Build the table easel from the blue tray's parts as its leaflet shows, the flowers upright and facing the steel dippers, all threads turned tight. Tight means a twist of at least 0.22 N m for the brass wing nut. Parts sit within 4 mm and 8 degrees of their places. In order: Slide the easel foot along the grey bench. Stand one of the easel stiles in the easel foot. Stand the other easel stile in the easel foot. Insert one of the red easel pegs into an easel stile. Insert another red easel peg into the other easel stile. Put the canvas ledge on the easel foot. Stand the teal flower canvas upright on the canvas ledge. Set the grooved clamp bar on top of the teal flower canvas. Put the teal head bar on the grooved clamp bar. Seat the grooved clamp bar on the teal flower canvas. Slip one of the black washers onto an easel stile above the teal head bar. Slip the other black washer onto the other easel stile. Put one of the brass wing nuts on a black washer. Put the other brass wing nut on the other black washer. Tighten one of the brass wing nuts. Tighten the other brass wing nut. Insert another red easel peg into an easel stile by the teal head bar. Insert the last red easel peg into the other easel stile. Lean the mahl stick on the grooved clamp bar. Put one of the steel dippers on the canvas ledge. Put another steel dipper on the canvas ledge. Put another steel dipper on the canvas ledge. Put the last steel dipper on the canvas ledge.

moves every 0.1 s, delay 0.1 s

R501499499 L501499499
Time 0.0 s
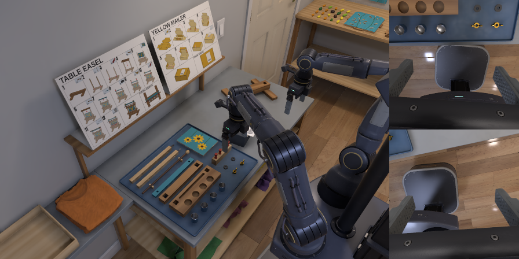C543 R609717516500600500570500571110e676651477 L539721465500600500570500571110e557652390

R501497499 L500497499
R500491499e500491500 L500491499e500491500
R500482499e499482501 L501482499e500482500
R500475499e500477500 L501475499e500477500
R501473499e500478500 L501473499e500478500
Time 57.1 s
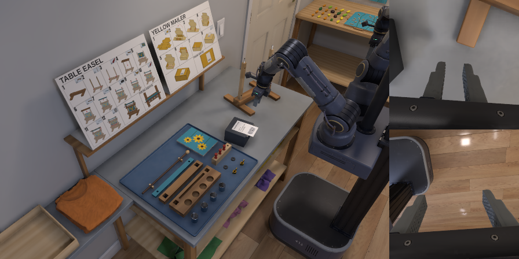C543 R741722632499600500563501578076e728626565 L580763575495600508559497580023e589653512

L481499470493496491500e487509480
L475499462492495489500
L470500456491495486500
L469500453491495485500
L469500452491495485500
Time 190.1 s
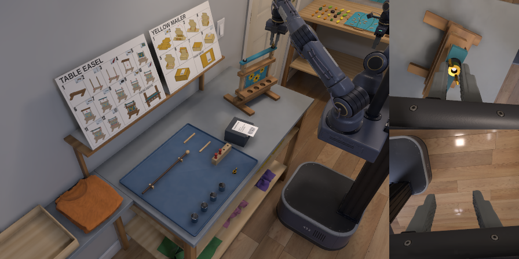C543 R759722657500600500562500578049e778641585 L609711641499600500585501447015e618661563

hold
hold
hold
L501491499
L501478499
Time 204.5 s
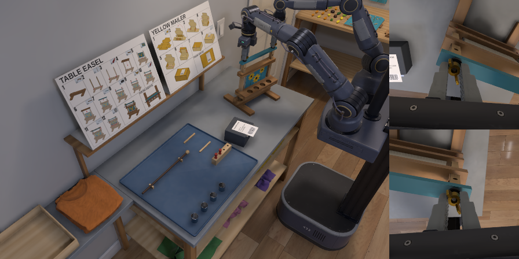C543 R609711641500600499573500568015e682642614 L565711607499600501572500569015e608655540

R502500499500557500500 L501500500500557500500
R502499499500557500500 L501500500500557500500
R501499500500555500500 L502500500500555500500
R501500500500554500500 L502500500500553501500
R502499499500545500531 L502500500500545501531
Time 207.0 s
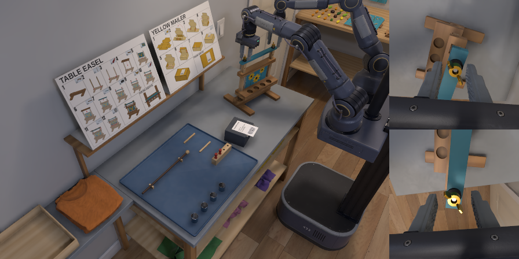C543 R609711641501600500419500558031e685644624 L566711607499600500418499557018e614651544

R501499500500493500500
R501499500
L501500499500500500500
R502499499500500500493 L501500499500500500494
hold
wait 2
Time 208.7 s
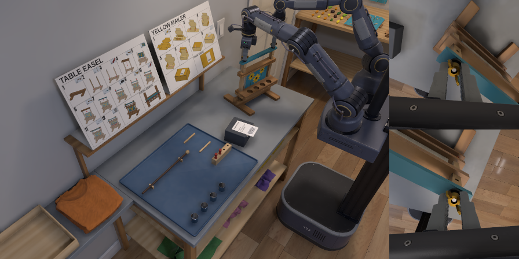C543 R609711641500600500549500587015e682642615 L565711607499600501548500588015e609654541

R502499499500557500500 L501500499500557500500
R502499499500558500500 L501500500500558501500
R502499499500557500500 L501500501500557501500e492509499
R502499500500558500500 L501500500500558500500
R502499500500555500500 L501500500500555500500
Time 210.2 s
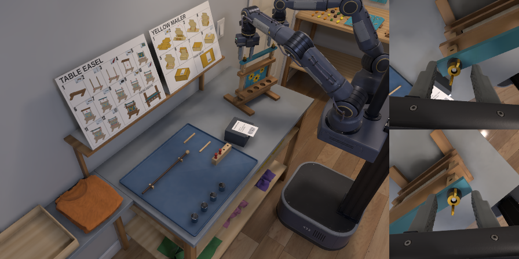C543 R609711641500600500594500533046e681642611 L565711607499600500594500534046e606656539

R501499499500442500500e501503510 L501499499501442500500
R501499500500442500500 L502499499501442500500
R501499499500444500500 L502499500500443499500
R501499500500442499500 L502499500500442499500
R501499500500442499500 L501500500500442500500
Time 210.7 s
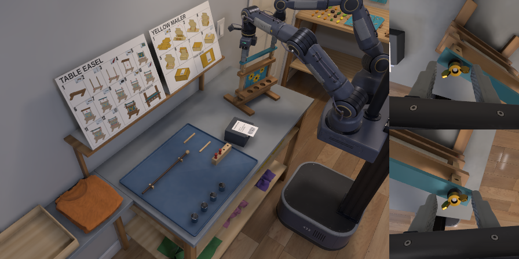C543 R609711641500600500519500598046e683643617 L565711607500600500517500598046e610653542

R501500499500444500500 L501499499500444500500e503498503
R502499499500443501463 L502499499501443500463
R501499499500445500500 L502499499501445500500
R501499500501450500500 L502499500500450500500
R501500500501462500500 L501499500500462500500
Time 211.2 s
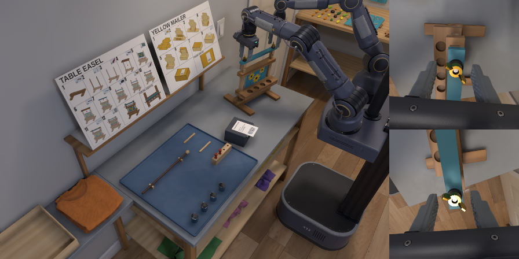C543 R609711641501600500429500570029e685644623 L566711607500600501428499569035e613651543

R502500499500478500500 L501499500500478500500
R502500499500499500500 L501499499500498500500
R501500499500517500500 L501499499500516500500
R501500499500535500493 L501499499500536500500
R501500500500549500500 L501499499500550500493
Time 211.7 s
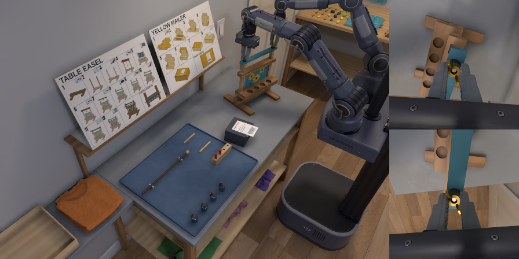C543 R609711641500600500433500575015e685643623 L566711607500600501432499574015e613651543

R501500500500556500500 L501499499500557500500
R501500500500557500500 L501499499500556501500e491507496
R501500500500558501500 L501499500500558501500
R501500500500556501500 L501499500500557500500
R502500500500558500500e494499486 L501499500500558500500
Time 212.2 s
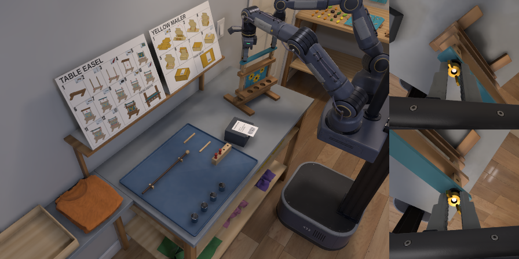C543 R609711641500600500529500596015e683643617 L565711607500600501529500596015e609654541

R502500499500558500500 L501499500500557501500
R502500499500557500500 L501499499500557501500
R502500500500558500500 L501499500500558500500
R502500500500557500500 L501499500499557500500
R502500500500557500500 L501499500499557501500e492509499
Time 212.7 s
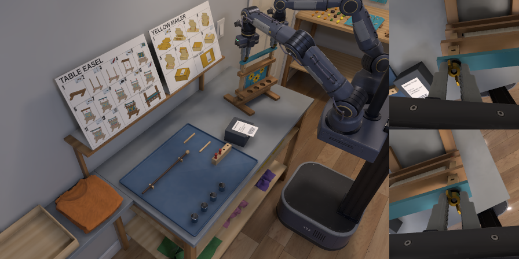C543 R609711641500600500597500523015e681642610 L565712607500600501597500524015e606656540

R502500499500554500500 L502499500500554501500
R501499499500550500531 L502499500500550500531
R501499500500537500500 L502499500500537500500
R501499500500523500500 L502499500500523500500
R502499500500502500500 L501499499500502500500
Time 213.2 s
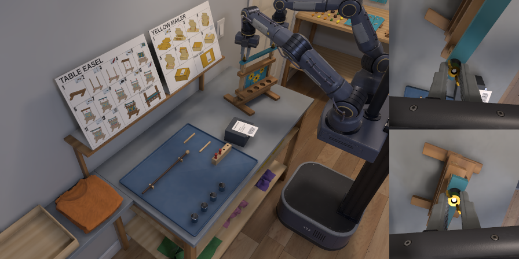C543 R609711641500600500587500450023e679642606 L565712607500600501588501452015e604658538

R502500499500483500500 L501499499500484500500
R502500500500464500500 L501499500500464500500
R501499500500451500500 L502500500500450500500
R501499500500444500500 L502499500500444500500
R501499500500443500500 L501499499500444500500
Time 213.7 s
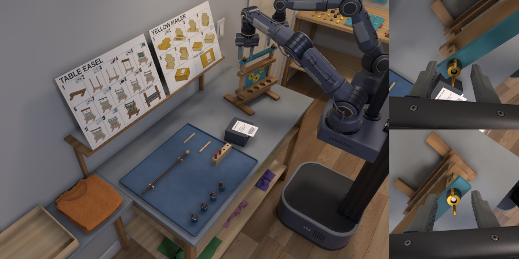C543 R609711641500600500599500514046e681642610 L565712607500600500599500515046e606656540

R501499500500443500500e501502510 L501499499501443500500e503498503
R501499500500443500500 L502499499501442500500
R501499499500444500500 L501499499500443500500
R501499499500442500500 L501499500500443499500
R501500500500442500500 L502499500501443499500
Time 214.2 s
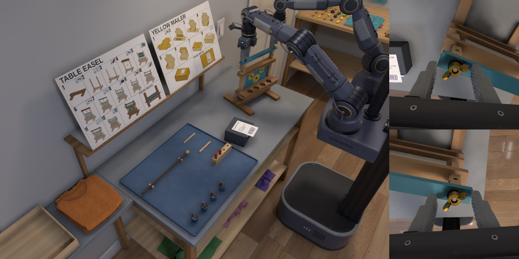C543 R609711641500600499539500592046e683642616 L565711607500600500538500592046e609654541

R501500500500443500500 L502499499501443500500
R502499499501442500500 L502499499500442500500
R502499499501444500463 L502499499500444500463e503499505
R501499499500446500500 L501499500500446500500
R501499500500451500500 L501499500500450500500
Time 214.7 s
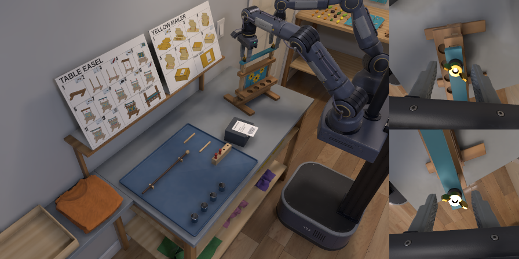C543 R609711641500600500443500582046e685644622 L566711607499600500442499581046e612652543

R501499500500462500500 L501499500500462500500
R501500499500476500500 L502499500501476500500
R501500499500489500500 L501499499501489500500
L501499499500496500500
hold
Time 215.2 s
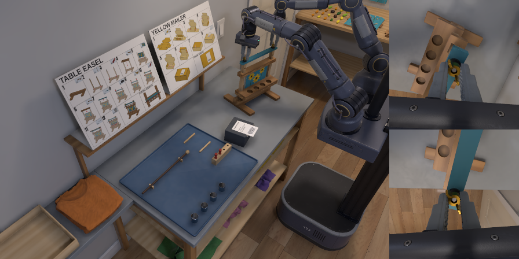C543 R609711641500600500415500553015e685644624 L566711607500600501414499552015e614651544

R502500500500500500493 L502499499500500500494
hold
hold
L501499500
hold
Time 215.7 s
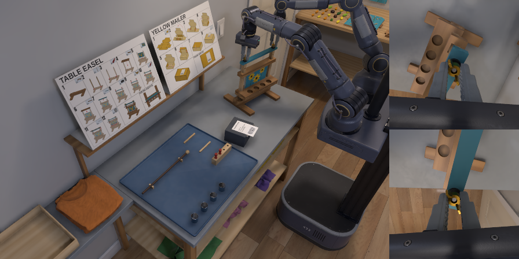C543 R609711641500600500415500553015e686644624 L566711607500600501414499552015e614651544

R501500499500505500500 L501499500500505500500
R501500499500514500500 L501499499500515500500
R501500499500528500500 L501500499500528500500
R501500500500544500500 L501500499500543500500
R501500500500554500500 L501500499500553500500
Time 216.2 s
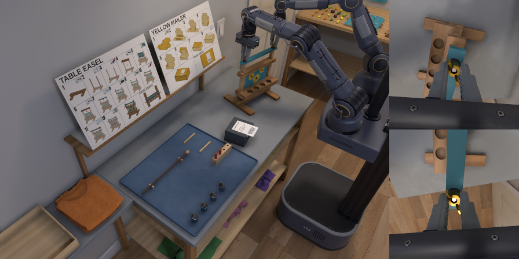C543 R609711641500600500442500581015e685644622 L566711607500600501440499580015e612651543

R501500500500556500500 L501500499500557501500
R501500500500557500500 L501500499500557501500
R501500500500558500500e494499486 L501500500500558501500e490508497
R501500500500558500500 L500500500499558500500
R501500499500557500500 L500500500499557500500
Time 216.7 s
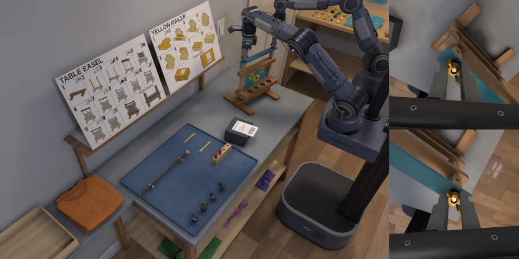C543 R609711641500600500539500592015e683643616 L565712607500600501538500593015e609654541

R502500500500558500500 L501500500500558500500
R502500500500557500500 L502500500500558501500
R502500500500556500500 L502500499500556501500
R502500499500556500500 L501499500500556500500
R502500499500556500500 L501500500500556500500
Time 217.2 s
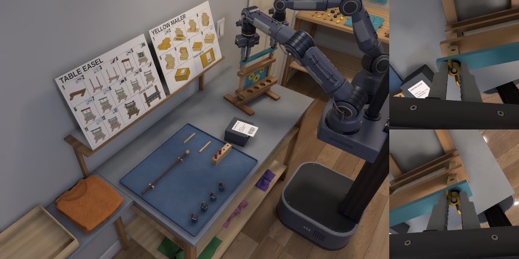C543 R609711641500600499599500513015e681642610 L565712607500600501599500514015e606656539

R502500499500553500500 L501500500500553501500e492508498
R502500500500544500531 L502499500500544501531
R501500500500531500500 L501499500500531500500
R501500500500511500500 L501499500500512500500
R501500500500493500500 L501499500500493500500
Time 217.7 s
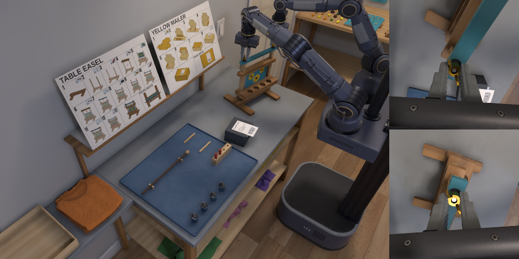C543 R609711641499600500587500451021e679642606 L565712607500600501587501451017e604659538

R502499500500474500500 L502499500500473500500
R501499500500457500500 L502499499500456500500
R501499500500447500500 L502499499500447500500
R501499500500443500500e502501510 L501499500500443500500
R501499500500442500500 L501499500501443500500
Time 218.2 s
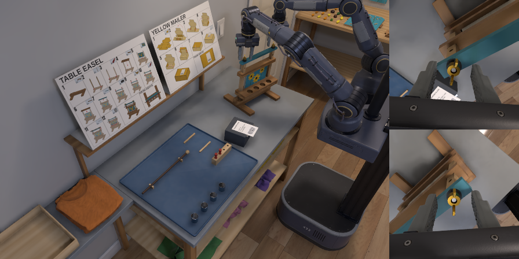C543 R609711641500600499597500523046e681642611 L565712607499600500597501524046e606656540

R501499499501442500500 L501499499501442500500
R501499499500442500500 L502499498500442499500e503498503
R502499499500443500500 L502499499500443499500
R501500500500443500500 L502500500500443500500
R501500499500442500500 L502500500500442500500
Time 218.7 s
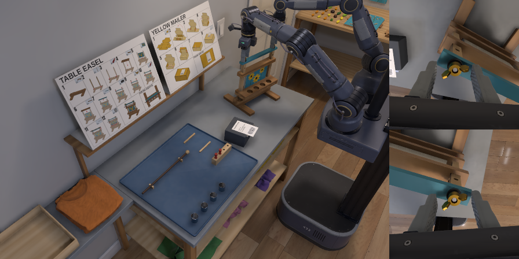C543 R609711641500600500530500595046e683642617 L565712607500600500529500596046e609654541

R501499500500442500500 L501499500501442500500
R501499499500443500500 L501498500501443500500
R502499499501445500463 L502499499500445500463
R502500499501447500500 L502499499500447500500e503500504
R501499500500455500500 L501499499500455500500
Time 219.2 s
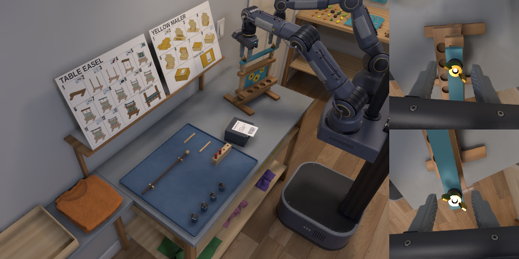C543 R609711641500600500435500576046e685643622 L566712607499600500434499576046e613651543

R501499500500469500500 L501499500501469500500
R501499499500488500500 L501500500501488500500
R501500499500507500500 L501499499500507500500
R501500499500527500500 L501499499500526500500
R501500500500544500500 L501499499500544500500
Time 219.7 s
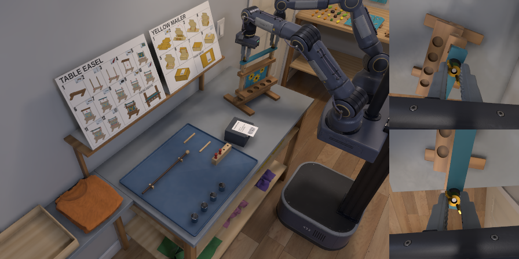C543 R609711641500600500428500569015e685644623 L566712607500600501427499568015e613651543

R501500500500554500493 L501499499500554501500
R501500500500557500500 L501499499500557501493
R502500500500557500500 L501499500499557501500
R502500499500556500500e495498486 L501499500499557500500
R502500500500558500500 L501499500500558500500
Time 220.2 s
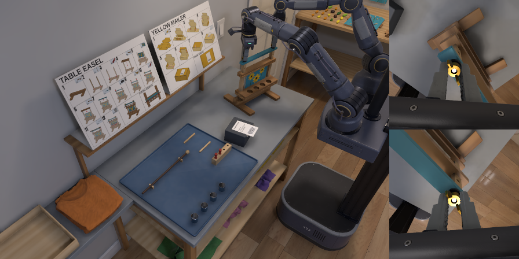C543 R609711641500600499519500598015e683643618 L566712607499600500518500598015e610653542

R501500499500558500500 L501499499500558500500
R501500500500558500500 L501499499500558501500e491508497
R502500500500557500500 L501499500500557501500
R502500500500557500500 L501499500500556500500
R502500499500558500500 L501499500500558500500
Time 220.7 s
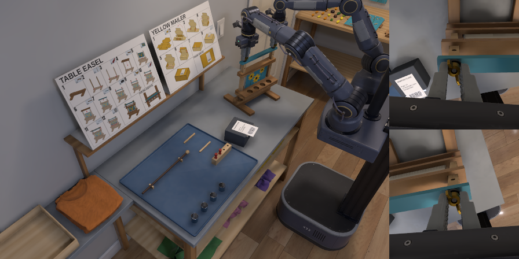C543 R609712641500600499595500533015e681642611 L565712607500600501594500534015e606656539

R502500499500555500500 L502499500500556501500
R502500500500553500500 L502499500500553501500
R502500500500544500531 L502499500500544501531
R501500500500530500500 L501499500500531500500
R501499499500512500500 L501499500500512500500
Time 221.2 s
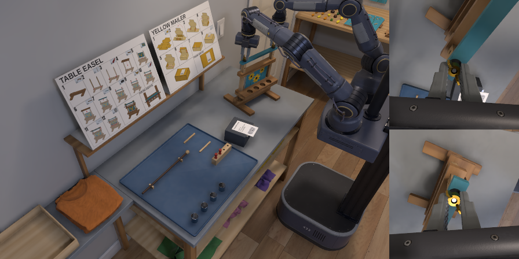C543 R609712641500600500588500453016e679642606 L565712607499600501588501453022e604658538

R501499500500493500500 L501499500500493500500
R501499500500474500500 L502500500500473500500e500501502
R502500500500457500500 L502499500500457500500
R501499500500446500500 L501499499500446500500
R501499500500443500500 L501499499500443500500
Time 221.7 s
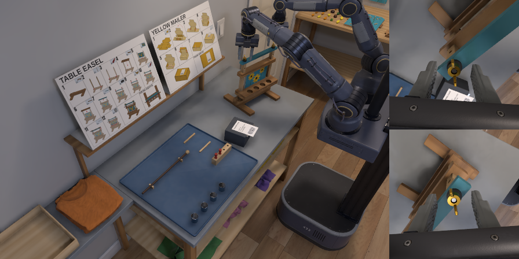C543 R609712641500600499600500503046e681642610 L565712607499600501600501504046e605657539

R501499500500443500500 L501499499500443499500
R502500499500444500500e502500509 L501499499501444499500
R501499499500443500500 L502499499501443500500
R501499499500442500500 L502500499500442500500e503498504
R501499500500442500500 L502499500500442499500
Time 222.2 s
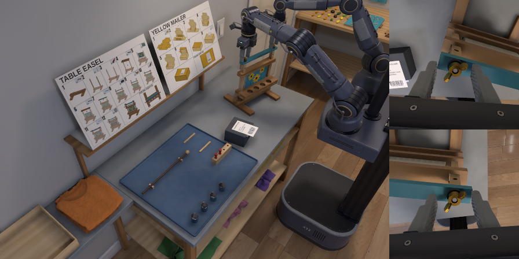C543 R609712641500600499548500588046e683642615 L565712607499600501547500589046e609654540

R501500500500444500500 L501499500500444499500
R501499499500443500500 L502499499500443500500
R502499499500443500500 L502499499500443500500
R502499499500443500463 L502499499500443500463
R501500500500447500500 L501499500501447500500
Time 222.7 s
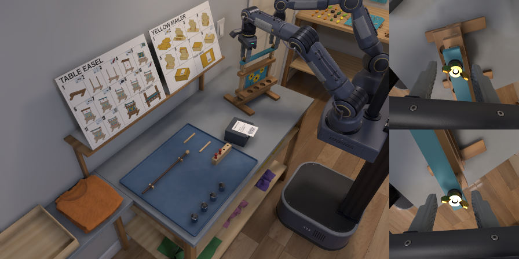C543 R609712641501600500449501586046e685643622 L566712607500600500448500586046e612652543

R501499500500457501500 L501499500501457500500
R501499499500470501500 L501499500500470500500
R501499499500483500500 L502499500500483500500
R501500499500493500500 L501500500500493500500
L501499499500498500500
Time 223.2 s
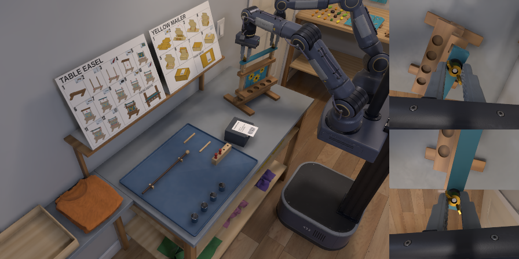C543 R609712641500600500415500553015e685644624 L566712607500600501415499552016e614651544

hold
R501500500500500500493
L501499499500500500493
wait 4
L502499499
hold
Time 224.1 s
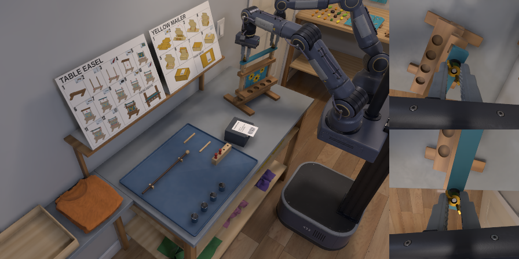C543 R609712641500600500415500553015e686644625 L566712607500600501414499551015e614650544

hold
hold
R501500499500510500500 L502499499500510500500
R501500499500521500500 L501499499500522500500e494505498
R501500499500536500500 L501499499499537500500
R501500500500549500500 L501499499499549500500
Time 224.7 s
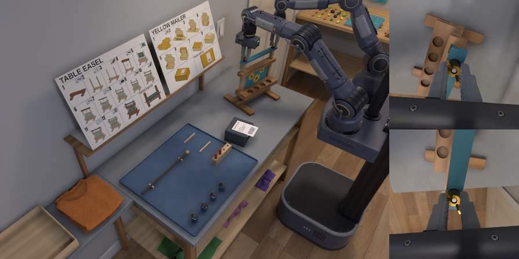C543 R609712641500600500428500569015e685644623 L566712607500600501427499569015e612651543

R501500500500555500500 L501499499500555501500
R502500500500558500500 L501499499500557501500
R502500499500557500500 L501499499500557500500
R502500500500557500500 L501499500500557500500
R501500500500557500500e493500486 L500499500500556500500e491508497
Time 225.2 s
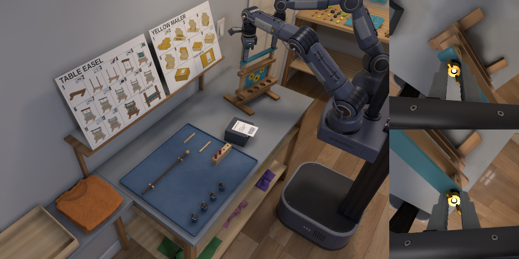C543 R609712641500600500520500598015e684642617 L566712607500600501519499598015e609653541

R501500500500557500500 L501499500500556501500
R501500499500557500500 L501499500500557501500
R502500500500557500500 L501499500500558501500
R502500500500557500500 L501499500499558501500
R502500500500558500500 L501499500499558501500
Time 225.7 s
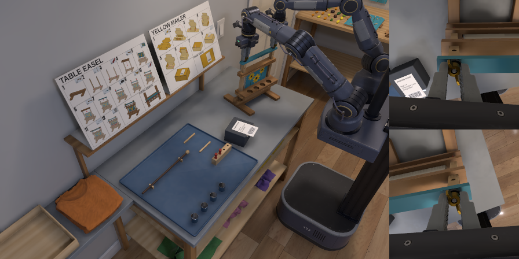C543 R609712641500600499594500533015e681642611 L565712607499600501594500534015e606656539

R502500499500554500500 L502499500500554500500e492509498
R502500499500550500531 L502499500500550500531
R501500499500537500500 L501499500500537500500
R502499500500522500500 L501499500500522500500
R502499500500502500500 L502499499500502500500
